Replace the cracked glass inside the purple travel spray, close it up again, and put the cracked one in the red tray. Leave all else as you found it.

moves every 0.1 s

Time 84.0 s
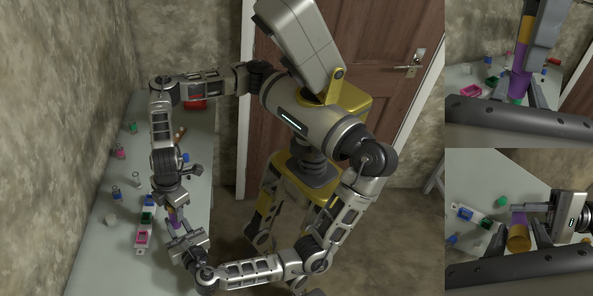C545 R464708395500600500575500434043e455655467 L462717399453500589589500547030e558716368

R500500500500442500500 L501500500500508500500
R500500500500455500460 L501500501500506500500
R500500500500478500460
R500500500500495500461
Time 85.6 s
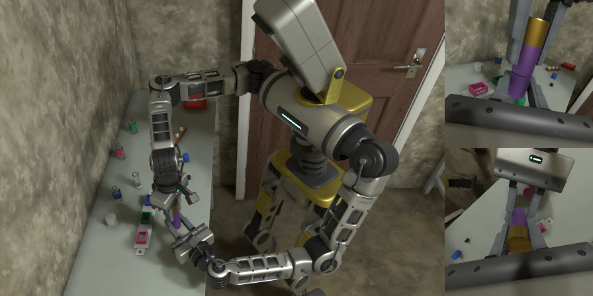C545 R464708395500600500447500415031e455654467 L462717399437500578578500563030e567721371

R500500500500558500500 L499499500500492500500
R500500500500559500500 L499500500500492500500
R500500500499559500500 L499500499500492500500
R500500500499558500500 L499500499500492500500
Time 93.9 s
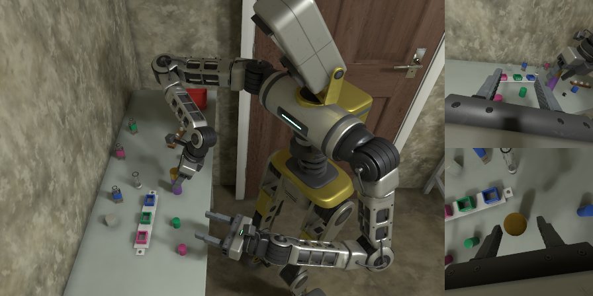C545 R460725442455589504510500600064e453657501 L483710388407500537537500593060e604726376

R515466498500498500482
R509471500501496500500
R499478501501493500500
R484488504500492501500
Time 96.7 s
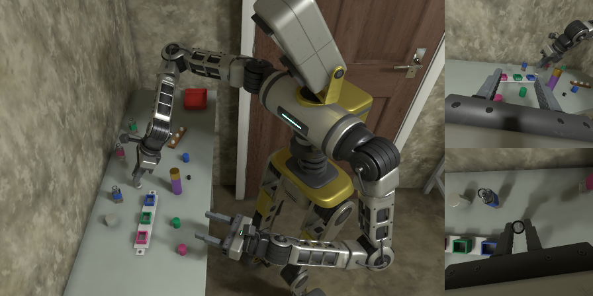C545 R424729447454588489479501598021e458657520 L483710388407500537537500593060e604726376

R500497500
R500486500
R500475500
R501474500
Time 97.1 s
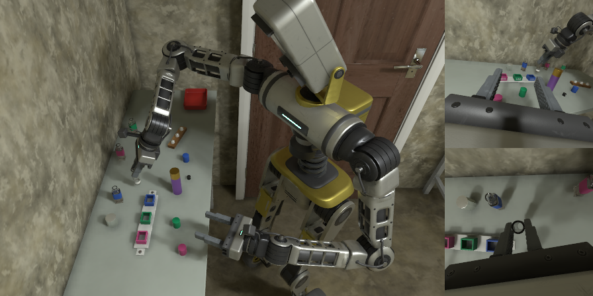C545 R424721447454588489479501598021e459656522 L484710388407500537537500593060e604726376

R500479500
R500488499
R500496500
hold
hold
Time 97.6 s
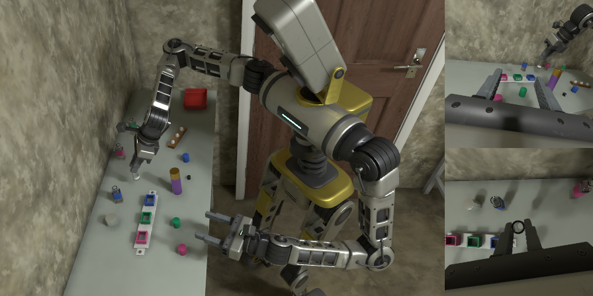C545 R424717447454588489479500598021e459654523 L483710388407500537537500593060e604726376

R501495504500504500500
R503490511500508500500
R508492523500511500500
R512497534500513500500
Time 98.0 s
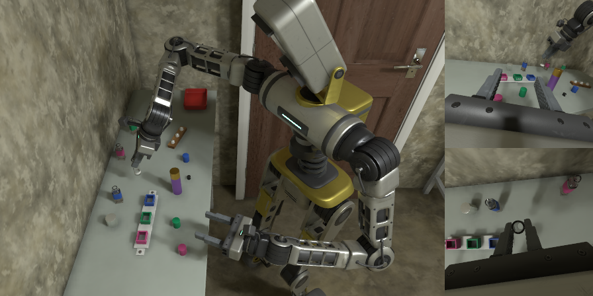C545 R426714452453588494489501599021e461654526 L483710388407500537537500593060e604726376

R513499542500515500500
R515500546501516499500
R517501549501517499500
R517501550500518500500
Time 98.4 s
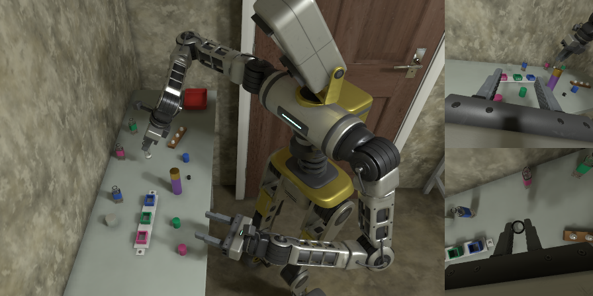C545 R432714472454588506513500599021e471656539 L483710388407500537537500593060e604726376

R517500551500519500500
R518500551501519500500
R518500551501518500500e540508528
R518500551500518500500e544511526
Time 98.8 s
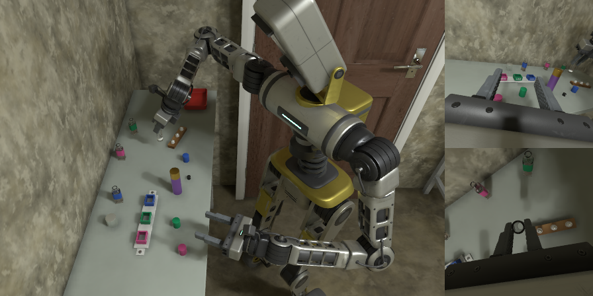C545 R440714495457588519540500591021e486658553 L483710388407500537537500593060e604726376

R518500551500519499500e544511522
R518500551500519499500e545508518
R519501551501518500500e547507515
R519500551501518500500e547507511
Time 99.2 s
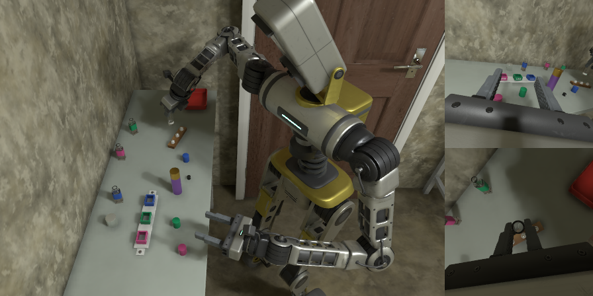C545 R448714518464588530565500576021e507663562 L483710388407500537537500593060e604726376

R519500551501518500500
R518500550500519500500
R519500550500519500500e540503501
R519500550500518500500e538503499
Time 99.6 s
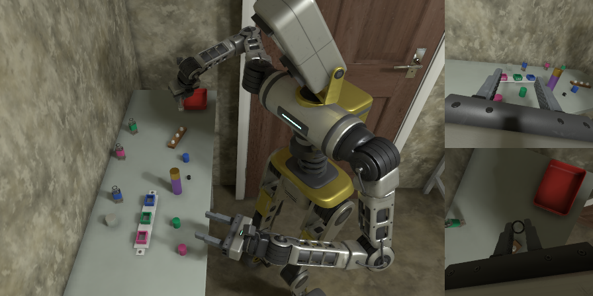C545 R456714540474589539584500555021e527664564 L483710388407500537537500593060e604726376

R518500547501517500500e532502498
R517499544501516500500e526501497
R515499540500515500500e521500497
R514501535500513500500e516500497
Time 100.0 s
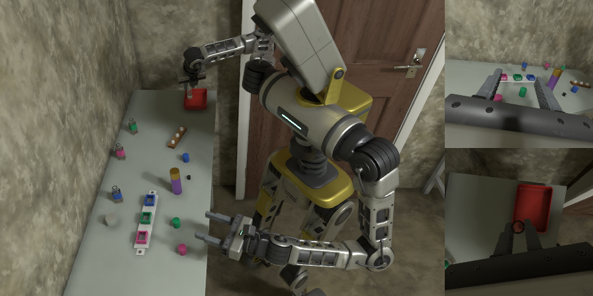C545 R464714560484589544595500533021e539665563 L484710388407500537537500593060e604726376

R509504523501510500500e507503498
R504506512501507500500e500503499
R502505505e500499500
R501502501500501500500e500499500
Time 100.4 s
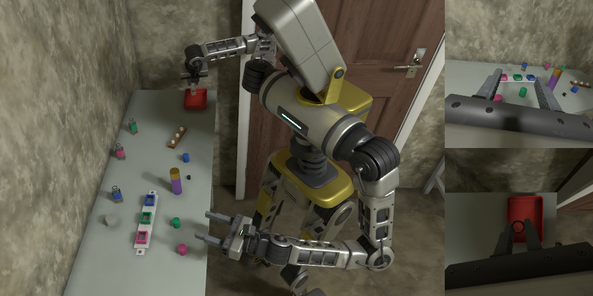C545 R466716567490588546598500522021e541665562 L483710388407500537537500593060e604726376

hold
hold
R499511499
R499521499e497497501
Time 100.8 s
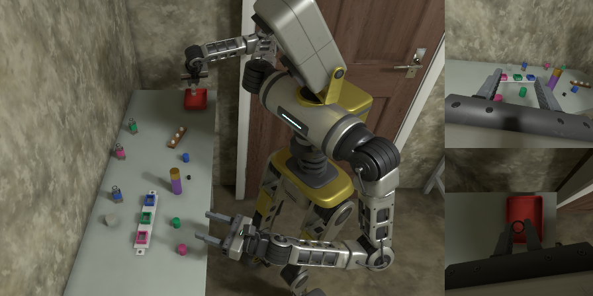C545 R467718567490588546598500522021e541666562 L484710388407500537537500593060e604726376

R499523500e495491502
R500520500e495486503
R500514500e495489502
R500508500e496492501
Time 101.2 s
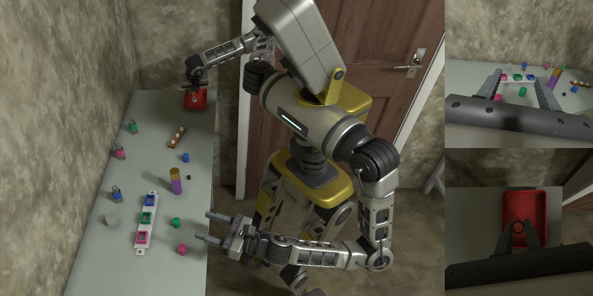C545 R466727567490588546598500522021e539661563 L483710388407500537537500593060e604727376

R500504500e499494501
hold
hold
hold
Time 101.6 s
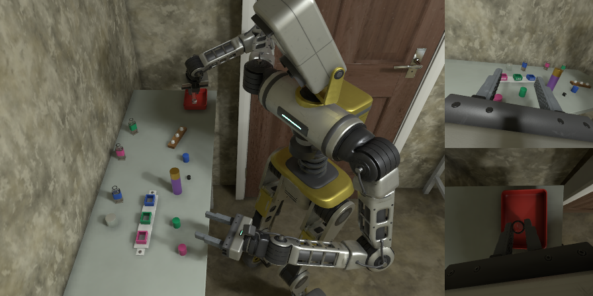C545 R466728567490588546598500522021e538660563 L483710388407500537537500593060e604726376

R500500500500500500525
hold
hold
hold
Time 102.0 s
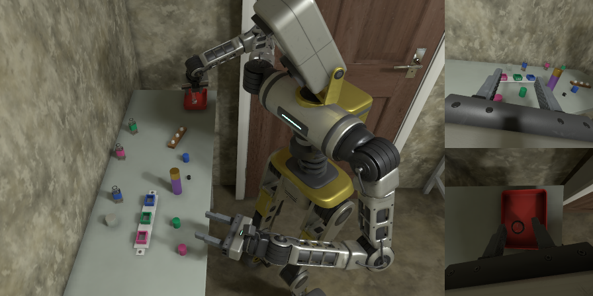C545 R466728567490588546598500522046e538660563 L483710388407500537537500593060e604726376

R500498499
R500490498
R501479498
R501468496
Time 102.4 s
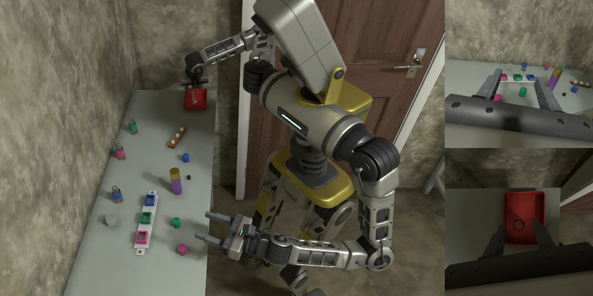C545 R467721566489588546598500522046e539659563 L483710388407500537537500593060e604726376

R501461495e505493500
R502460495e504497500
R501464495
R500473496
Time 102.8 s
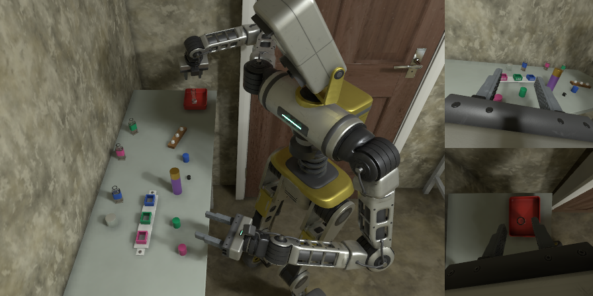C545 R467704564489588546598500522046e541656563 L484710388407500537537500593060e604726376

R500482498
R500491499
hold
hold
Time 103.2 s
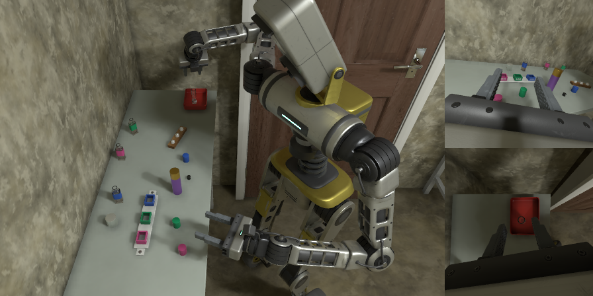C545 R467701563490588546598500522046e541655563 L483710388407500537537500593060e604726376

R500500501
hold
hold
hold
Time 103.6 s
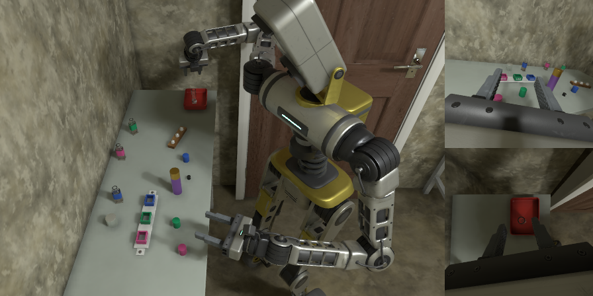C545 R467701563490588546598500522046e541655563 L483710388407500537537500593060e604726376

hold
hold
hold
hold
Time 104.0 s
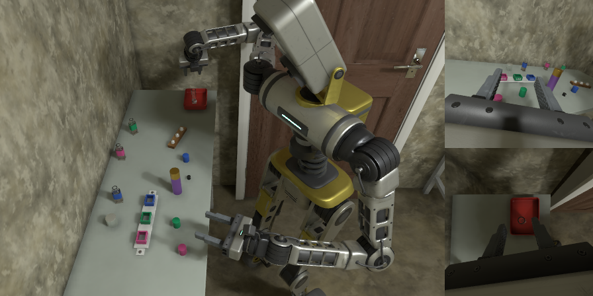C545 R467701563490588546598500522046e541655563 L483710388407500537537500593060e604726376

done
